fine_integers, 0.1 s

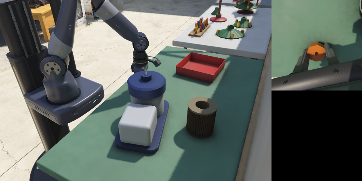R 324 272 16, 0 1 -100, 42 -91 -1, 38. Camera 903 -472 605, -54 64 -55, 79 61 -6
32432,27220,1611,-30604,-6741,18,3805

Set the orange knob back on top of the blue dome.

32475,27199,2180,-30594,-6739,10,0
